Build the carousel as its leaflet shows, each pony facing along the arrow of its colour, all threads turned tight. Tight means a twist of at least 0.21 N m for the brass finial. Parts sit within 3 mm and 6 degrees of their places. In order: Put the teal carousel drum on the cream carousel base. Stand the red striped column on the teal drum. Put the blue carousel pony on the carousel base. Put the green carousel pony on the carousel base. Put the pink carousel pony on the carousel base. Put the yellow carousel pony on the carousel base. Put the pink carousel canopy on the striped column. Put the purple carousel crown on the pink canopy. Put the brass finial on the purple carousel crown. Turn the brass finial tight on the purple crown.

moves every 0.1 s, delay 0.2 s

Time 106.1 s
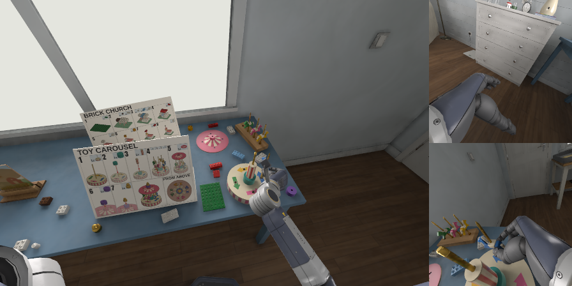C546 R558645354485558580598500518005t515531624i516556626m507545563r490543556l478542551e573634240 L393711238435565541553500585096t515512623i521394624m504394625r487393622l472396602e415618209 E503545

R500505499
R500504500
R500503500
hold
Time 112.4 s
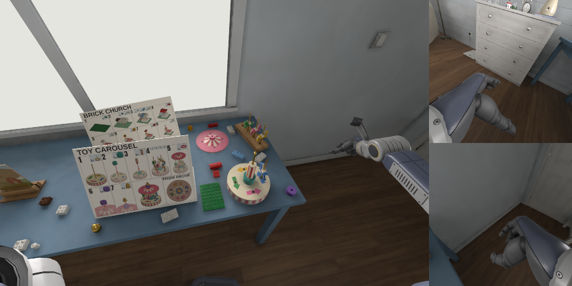C546 R631630371471587541582500558026t515518624i515576625m507543574r490541566l479539559e624583255 L392711238435564541553500585096t515512623i521394624m504394625r487393622l472396602e415618208 E503545

B506464536
B508455545
B510448552
B512443557
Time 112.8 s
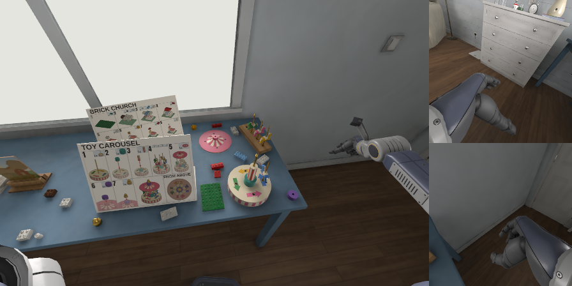C546 R631630371471587541582500558026t515518624i515576625m507543574r490541566l479539559e628583258 L393711238436565541553500585096t515512623i521394624m504394625r487393622l472396602e419618207 E503545

B512441560
B512441559
B511445556
B510451550
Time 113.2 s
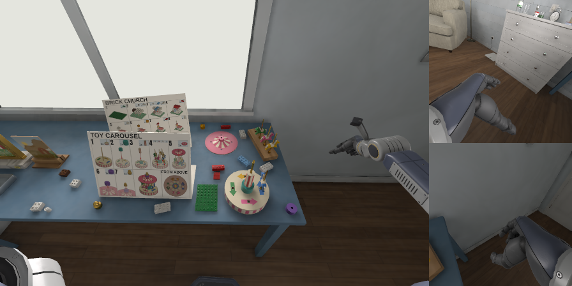C546 R631630371471587541582500558026t515518624i515576625m507543574r490541566l479539559e627583258 L392711238435564541553500585096t515512623i521394624m504394625r487393622l472396602e418618207 E503545

B508460542
B505470531
B503481519
B501492508
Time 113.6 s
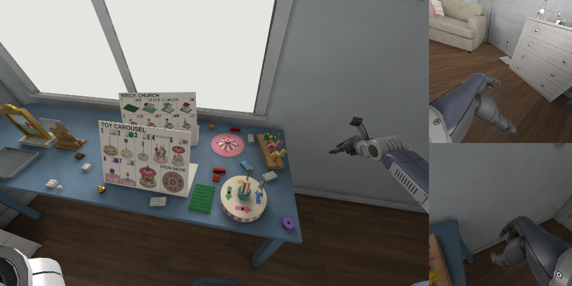C546 R630631371471586541582500558026t515518624i515576625m507543574r490541566l479539559e624583256 L391710238435564541553500585096t515512623i521394624m504394625r487393622l472396602e414618207 E503545

B498493508
B495483518
B493469531
B491458541
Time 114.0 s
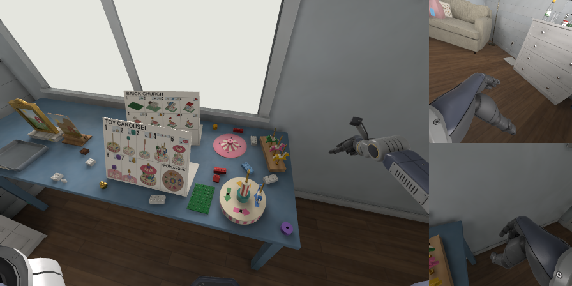C546 R631630370471587541581500558026t515518624i515576625m507543574r490541566l479539559e627583255 L393711237436565541553500585096t515512623i521394624m504394625r487393622l472396602e417618206 E503545

B489449550
B488443556
B488440559
B489441560
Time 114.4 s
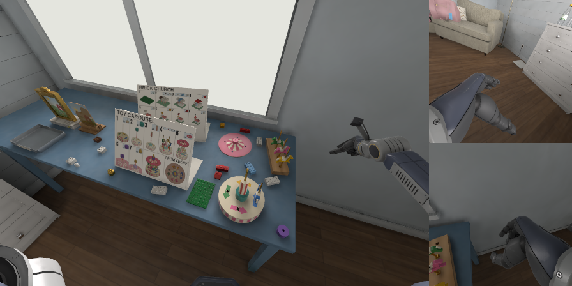C546 R631630370471587541582500558026t515518624i515576625m507543574r490541566l479539559e625583255 L393711238435564541553500585096t515512623i521394624m504394625r487393622l472396602e415618208 E503545

B489443558
B489448553
B491456545
B493465535
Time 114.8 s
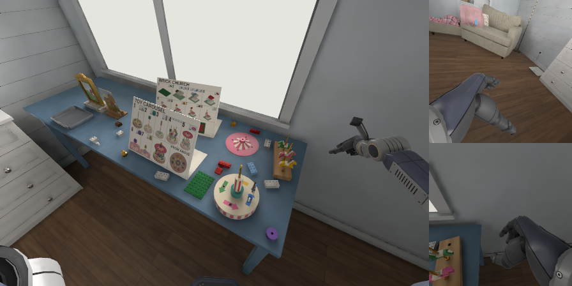C546 R630630371471587541582500558026t515518624i515576625m507543574r490541566l479539559e626583257 L392711238435564541553500585096t515512623i521394624m504394625r487393622l472396602e417618206 E503545

B495476524
B497489512
B497495507
B491489514
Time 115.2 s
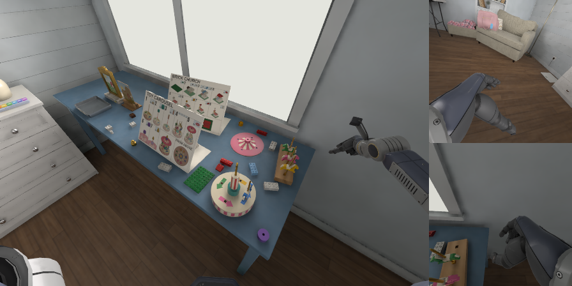C546 R630631371471586541582500558026t515518624i515576625m507543574r490541566l479539559e623583256 L391711238435564541553500585096t515512623i521394624m504394625r487393622l472396602e413618208 E503545

B484478528
B477466541
B472457551
B468451559
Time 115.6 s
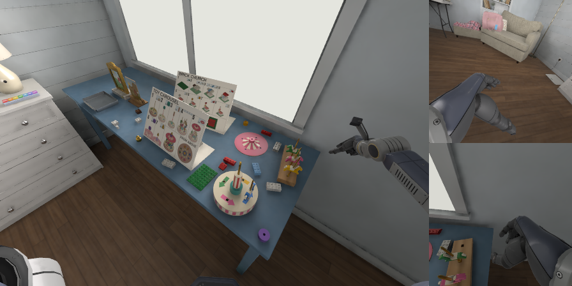C546 R631630370472587541582500558026t515518624i515576625m507543574r490541566l479539559e628583254 L394711237436565541553500585096t515512623i521394624m504394625r487393622l472396602e419618204 E503545

B467448563
B467447564
B468449563
B470454558
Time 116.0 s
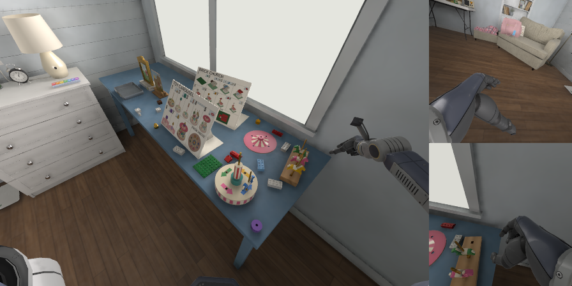C546 R631630371471586541582500558026t515518624i515576625m507543574r490541566l479539559e624583255 L392711238435564541553500585096t515512623i521394624m504394625r487393622l472396602e414618209 E503545

B473460550
B479468540
B485478528
B492489514
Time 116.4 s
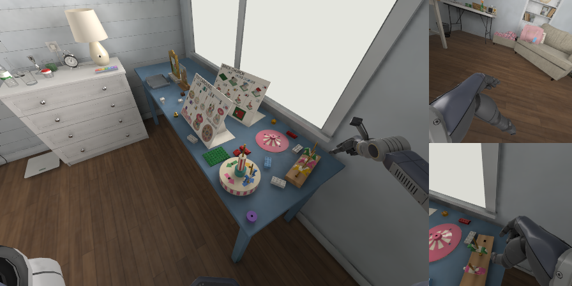C546 R630630371471586541582500558026t515518624i515576625m507543574r490541566l479539559e624583256 L392711238435564541553500585096t515512623i521394624m504394625r487393622l472396602e414618209 E503545

hold
hold
hold
hold
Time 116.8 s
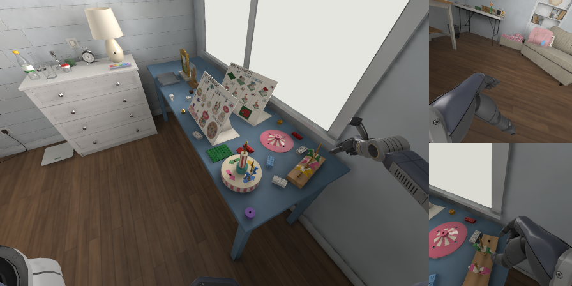C546 R630630371471587541582500558026t515518624i515576625m507543574r490541566l479539559e624583255 L392711238435564541553500585096t515512623i521394624m504394625r487393622l472396602e414618209 E503545

hold
hold
hold
hold
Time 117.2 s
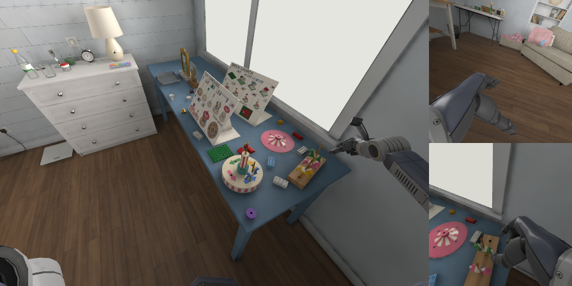C546 R631630370471587541582500558026t515518624i515576625m507543574r490541566l479539559e624583255 L392711238435564541553500585096t515512623i521394624m504394625r487393622l472396602e414618208 E503545

R500500499
R505504498
R509510498
R504518503
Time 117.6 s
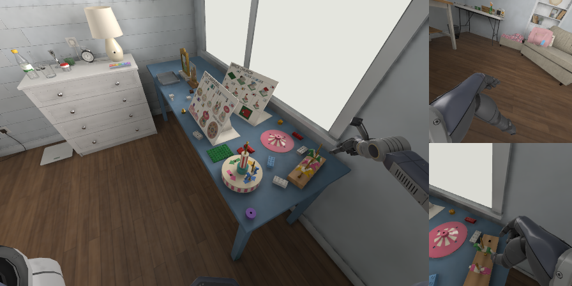C546 R631631370471587541581500558026t515518624i515576625m507543574r490541566l479539559e624583255 L392711238435565541553500585096t515512623i521394624m504394625r487393622l472396602e415618208 E503545

R496523508500499500500
R493520508
R495512504
R497505501
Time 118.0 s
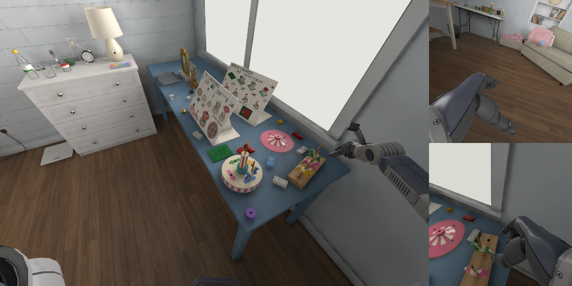C546 R632638372470586541581500558026t515518624i515576625m507543574r490541566l479539559e622587257 L392711238435564541553500585096t515512623i521394624m504394625r487393622l472396602e414618208 E503545

hold
hold
hold
R497508504t500504500i501496500e498501506
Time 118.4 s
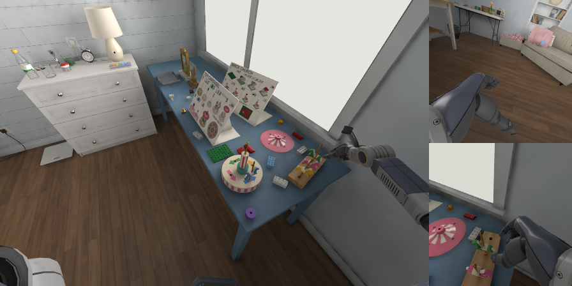C546 R631642373471587540581500559026t515518624i515576625m507543574r490541566l479539559e621589258 L392711238435564541553500585096t515512623i521394624m504394625r487393622l472396602e415618208 E503545

R494518508t500505500e494505511
R493523510t500505500i500496500e491509513
R493524509t500504500i500496500e490510513
R494520507501501499500t500504500i500496500e492509511
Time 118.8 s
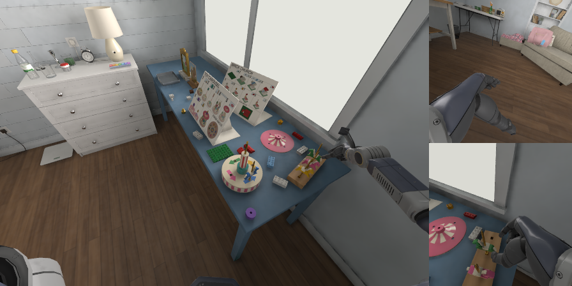C546 R630645375470587540581500559022t515521624i515573625m507543574r490541566l479539559e620590261 L392711238435564541553500585096t515512623i521394624m504394625r487393622l472396602e414618208 E503545

R495513505t500504500i500496500
R497506502t500504500i500496500
R498501500500500500500t500504500i500496500
Rt500504500i500496500
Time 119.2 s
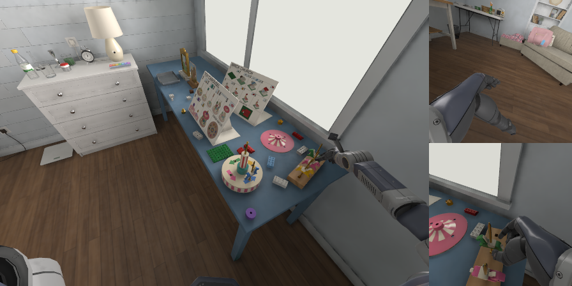C546 R627655379471586541581499558014t515526624i515568625m507543574r490541566l479539559e616594266 L392711238435564541553500585096t515512623i521394624m504394625r487393622l472396602e414618208 E503545

Rt500504500i500496500
R500499499t499504500i500496500
Rt499504500i500496500
Rt499504500i500496500
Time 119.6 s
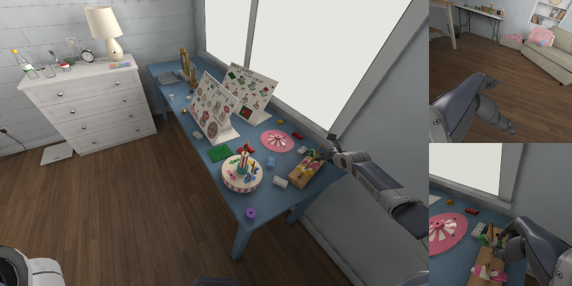C546 R627655379471586541581500558007t516531624i515563625m507543574r490541566l479539559e616594266 L392711238435564541553500585096t515512623i521394624m504394625r487393622l472396602e414618208 E503545

Rt500501500i500499500
Rt501506498i501495498m500500499r500500499l500500499
Rt502510496i502490496m500500497r500500497l500500498
Rt501513496i502488496l501500497
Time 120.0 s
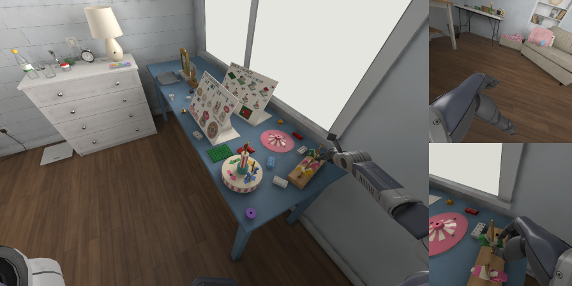C546 R628655379471587541581499558005t515533625i515562626m507543574r490541566l479539559e616594266 L392711238435564541553500585096t515512623i521394624m504394625r487393622l472396602e415618208 E503545

Rt501512496m500500497r500500497
R500497499m500500497r500500497l501501497
R500490499m500500497r500500497
R499481499m500500497r500500497l500500498
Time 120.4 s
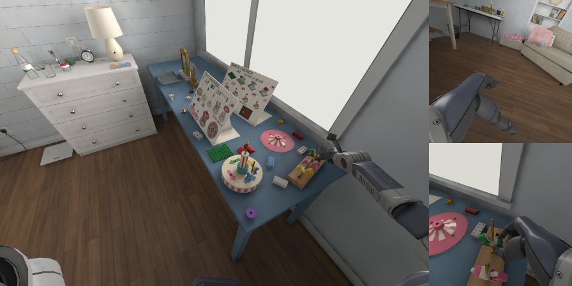C546 R627655379471587541581500558003t515534624i516560625m507543571r490540563l479539557e616593266 L392711238435564541553500585096t515512623i521394624m504394625r487393622l472396602e414618208 E503545

R499472499m500500497r500500497l500500498
R499464500
R496457500500499500500m500500497r500501497l500501498e509480498
R492454500500497500500e510476498
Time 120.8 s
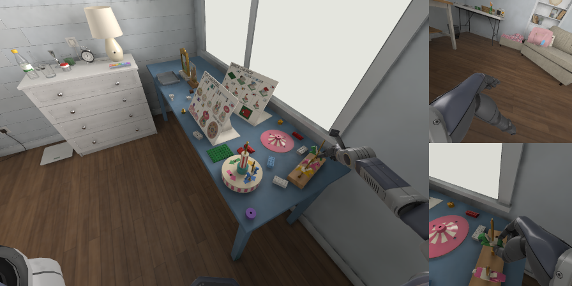C546 R628648379471587541581499558003t515534624i516561625m507544568r490540560l479539554e618591264 L392711238435564541553500585096t515512623i521394624m504394625r487393622l472396602e414618208 E503545

R484455501500494500500e508478499
R476458501500491500500m500501498r499501499l500501499e506480501
R471461502500489500500
R469463502500488501500
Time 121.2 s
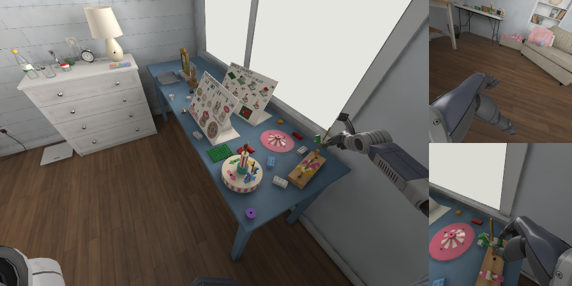C546 R622627380469587539578499563003t515534624i516561625m507544565r490541557l479540552e623580264 L392711238435564541553500585096t515512623i521394624m504394625r487393622l472396602e414618208 E503545

R469464502501489501500r500501499l500501499
R471466502501490500500e501484505
R475471502500491500500
R480477501500492500500
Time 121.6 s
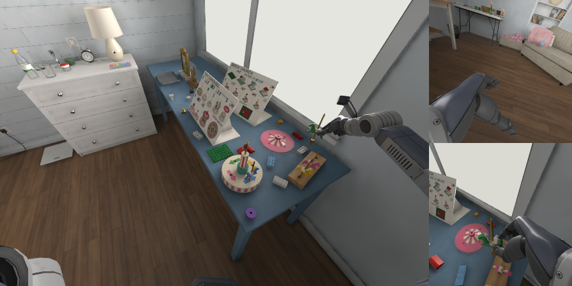C546 R611613381463586535568499574003t515534624i516561625m507545563r490542557l478541551e623576265 L392711238435564541553500585096t515512623i521394624m504394625r487393622l472396602e414618208 E503545

R489487500
hold
hold
hold
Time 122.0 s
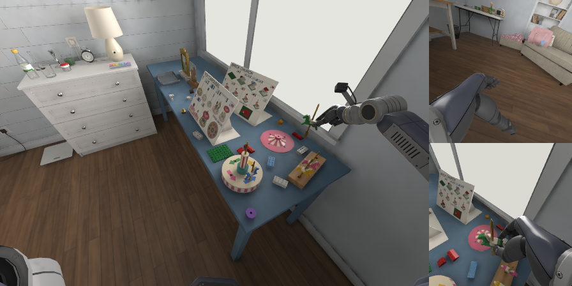C546 R603604381460586530559499580003t515534624i516561625m507545563r490543556l478542551e623571267 L392711238435565541553500585096t515512623i521394624m504394625r487393622l472396602e415618208 E503545

hold
hold
B497494502
B493486504
B491483505
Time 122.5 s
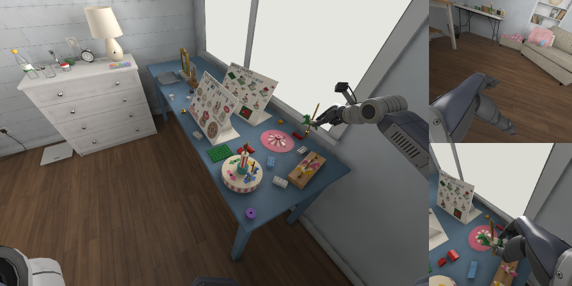C546 R603604381460586531560499580003t515534624i516561625m507545563r490543556l478542551e624571267 L393711237436565541553500585096t515512623i521394624m504394625r487393622l472396602e415618208 E503545

hold
hold
hold
hold
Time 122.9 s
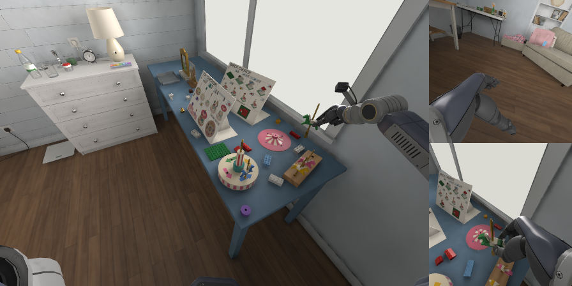C545 R602604382459586531560499580003t515534624i516561625m507545563r490543556l478542551e621571268 L391710238435564541553500585096t515512623i521394624m504394625r487393622l472396602e412618210 E503545

hold
hold
hold
hold
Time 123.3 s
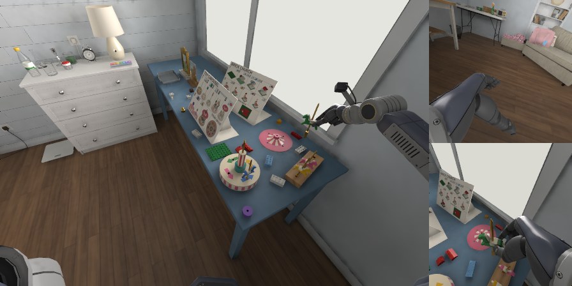C546 R603604381460586531560499580003t515534624i516561625m507545563r490543556l478542551e624571267 L393711238436565541553500585096t515512623i521394624m504394625r487393622l472396602e415618208 E503545

hold
hold
R493501500500498500500
R487503500500495500500
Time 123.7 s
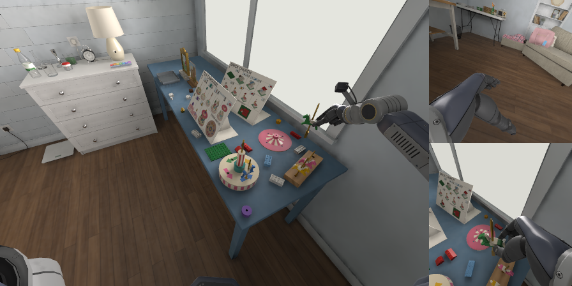C546 R603604381460586531560499580003t515534624i516561625m507545563r490543556l478542551e623571267 L392711238435565541553500585096t515512623i521394624m504394625r487393622l472396602e415618208 E503545

R476506501501491500500
R466509502501487501500
R459512503501484501500e493510511
R456514503501483501500e491510514
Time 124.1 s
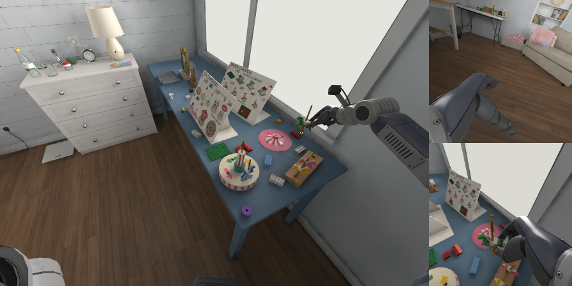C546 R593607382456586526549499587003t515534624i516561625m507545563r490543556l478542551e621574269 L392711238435564541553500585096t515512623i521394624m504394625r487393622l472396602e414618208 E503545

R454514504501483501500e489512515
R453514504501482501500e487513517
R453514504501482501500e484513520
R453514504501482501500e482514520
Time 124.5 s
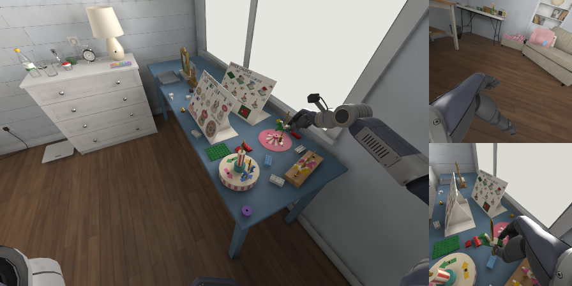C546 R576613383450585516528498596003t515534624i516561625m507545563r490543556l478542551e618578274 L392711238435565541553500585096t515512623i521394624m504394625r487393622l472396602e415618208 E503545

R452514504501482501500e480513520
R453514503501482501500e477512523
R453514504501482502500e474511523
R453516504500482502500
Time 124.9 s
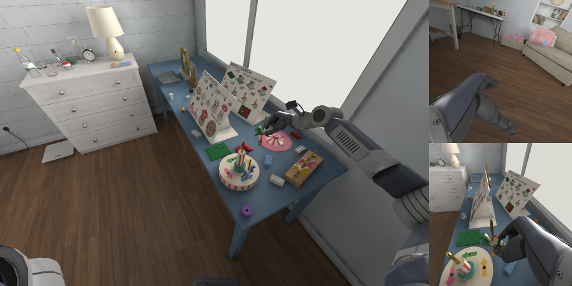C546 R552620385446584500497497600003t515534624i516561625m507545563r490543556l478542551e608585285 L392711238435565541553500585096t515512623i521394624m504394625r487393622l472396602e415618208 E503545

R457520503500484501500
R463524503501486501500
R472527502501490501500
R481528500500493500500
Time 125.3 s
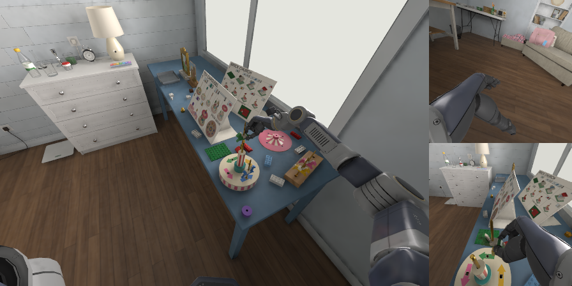C546 R536627386446583488475497597003t515534624i516561625m507545563r490543556l478542551e598588293 L392711238435565541553500585096t515512623i521394624m504394625r487393622l472396602e415618208 E503545

R491525500500496500500
R497519500
R500514499e497503500
R500510499
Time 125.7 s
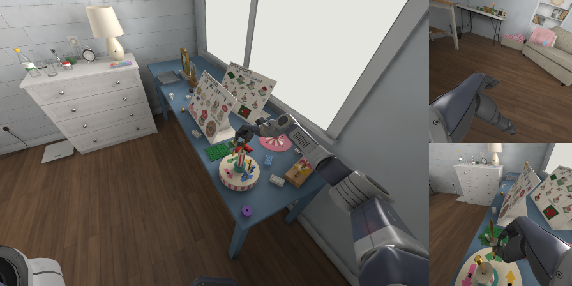C546 R528639387446583483466497594003t515534624i516561625m507545563r490543556l478542551e588593297 L393711238435565541553500585096t515512623i521394624m504394625r487393622l472396602e415618208 E503545

R501506499
R500504499
hold
hold
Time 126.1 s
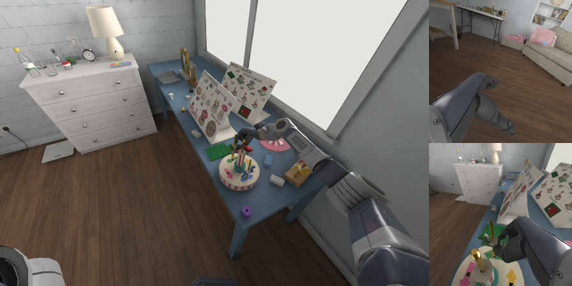C546 R528643387446583483466497594003t515534624i516561625m507545563r490543556l478542551e587595297 L392711238435565541553500585096t515512623i521394624m504394625r487393622l472396602e415618208 E503545

hold
hold
hold
R501499499
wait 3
R501500499
R501502499
R500503499
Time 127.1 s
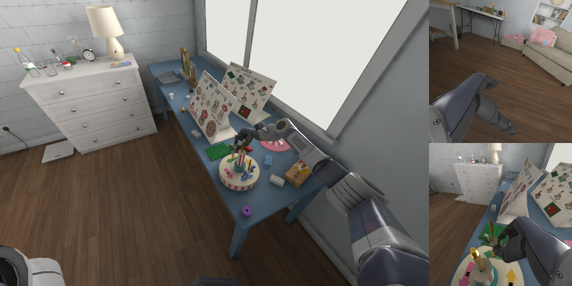C546 R529644387446583483466497594003t515534624i516561625m507545563r490543556l478542551e587595297 L392711238435565541553500585096t515512623i521394624m504394625r487393622l472396602e415618208 E503545

R500504499501501500500
R501504499
R501505499500500500500
R500504499t500511497i502488496
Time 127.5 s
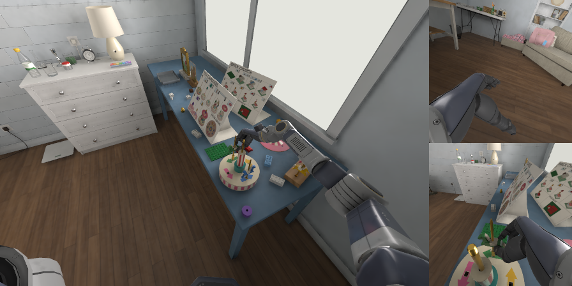C546 R529645387446583484467496594003t515534624i516561625m507545563r490543556l478542551e586596297 L393711238435565541553500585096t515512623i521394624m504394625r487393622l472396602e415618208 E503545

hold
R500503498
hold
hold
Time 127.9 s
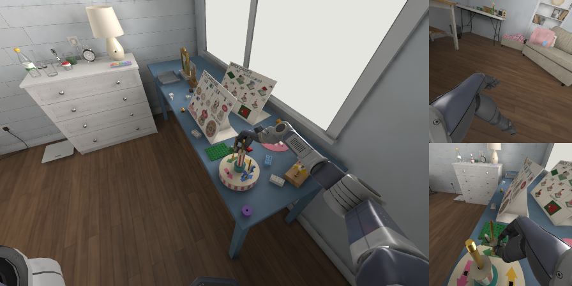C546 R529647387446583484466496594003t515534624i516560625m507545563r490543556l478542551e586597297 L392711238435565541553500585096t515512623i521394624m504394625r487393622l472396602e415618208 E503545

hold
R500504499
R500510499500501499500
R500512499
R500511499
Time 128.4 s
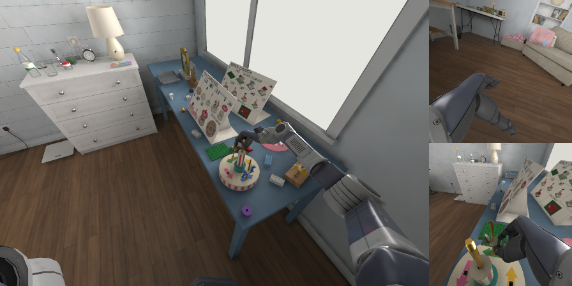C546 R529648387446583484466496594003t515534624i516560625m507545563r490543556l478542551e585597297 L392711238435565541553500585096t515512623i521394624m504394625r487393622l472396602e415618208 E503545

R500506499
hold
hold
Rt501508497i501491497
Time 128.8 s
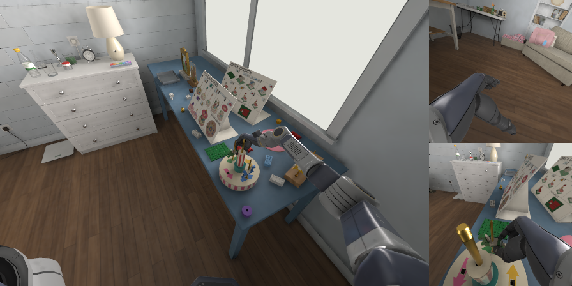C546 R529653387447583484467497594003t515534624i516560625m507545563r490543556l478542551e583598296 L392711238435565541553500585096t515512623i521394624m504394625r487393622l472396602e415618208 E503545

Rt500503499i500497499
Rt500499500i500501500
Rt500498500i500502500
Rt500497500i500503500
Rt500496500i500504500
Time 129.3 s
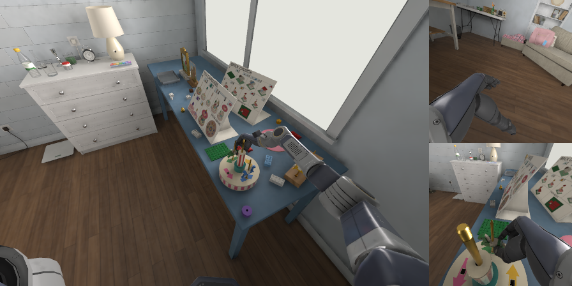C546 R529653387447583484467497594005t515533624i516562625m507545563r490543556l478542551e583598296 L392711238435565541553500585096t515512623i521394624m504394625r487393622l472396602e415618208 E503545

Rt500488500i500512500m500500502r500500503l500498504
R500499499t500488500m500498507r500499504l500499503
Rm499499509r500498507l501498506
Rm499499507r500499504l501499502
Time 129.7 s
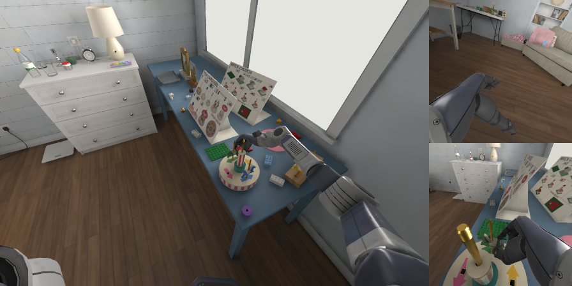C546 R529652387447583484467497594017t515525624i516570625m507544564r490542558l478541552e584598296 L392711238435565541553500585096t515512623i521394624m504394625r487393622l472396602e415618208 E503545

Rm499501504r500501503l500500502
Rm500500502r500500502l500500502
R501498499m500500502r500500502
R505490501i499501500
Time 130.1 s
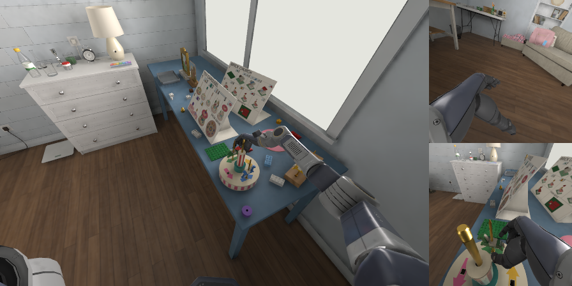C546 R529652387447583484467497594025t515519624i516575625m506543573r490542563l478540556e583598297 L392711238435565541553500585096t515512623i521394624m504394625r487393622l472396602e415618208 E503545

R511481502r500500502l500500502
R519471502500502500500r500499501
R526466499499504501500r500499501e523486495
R535466491499508502500l501500501e534490484
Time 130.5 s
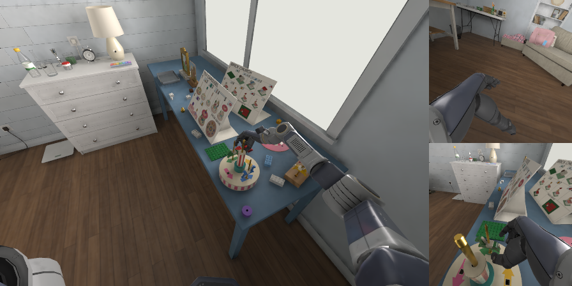C546 R533645388447583485468497595026t515518624i515576625m506543574r490541566l478540559e587596296 L393711238435565541553500585096t515512623i521394624m504394625r487393622l472396602e415618208 E503545

R541472482499512503500e541498470
R545479476499516504500e541504461
R546485473499518504500e537506456
R546489473499518505500e531506455
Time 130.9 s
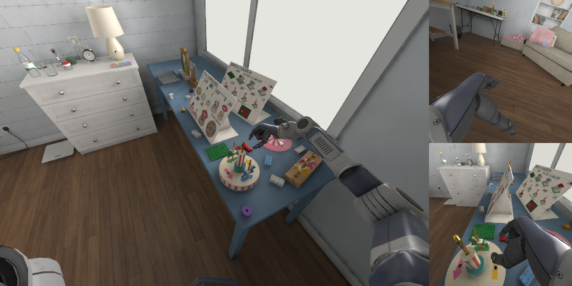C546 R550633382442581494486497599026t515518624i515576625m506543574r490540566l479540560e604594284 L392711238435565541553500585096t515512623i521394624m504394625r487393622l472396602e415618208 E503545

R546490475499518505500e525505456
R547491477500518505500e520505457
R549492478500518504500e515504458
R550493479500518504500e511504460
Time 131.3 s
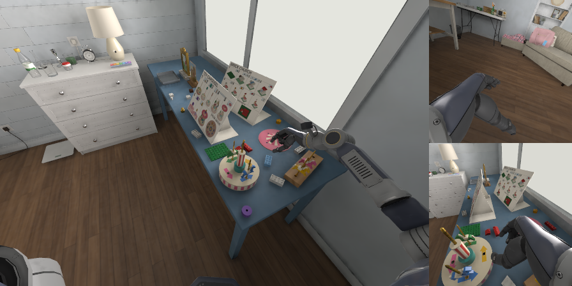C546 R571628372437577511514498599026t515518624i515576625m506543574r490540566l479540560e616596264 L392711238435565541553500585096t515512623i521394624m504394625r487393622l472396602e415618208 E503545

R550494479501518505500e508505462
R550497480501518505500e504506464
R549500480501518504500e501506467
R549503481502518504500e498508469
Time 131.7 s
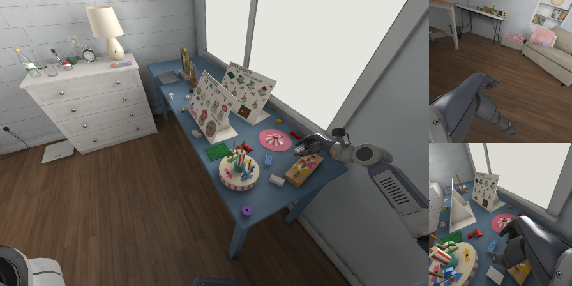C546 R593626365437572529541499591026t515518624i515576625m506543574r490540566l479540560e619599247 L392711238435564541553500585096t515512623i521394624m504394625r487393622l472396602e414618208 E503545

R549506482502518504500e495509472
R547510484502518503500e493511477
R543516487502518503500e491512483
R529523496502514503500e490513493
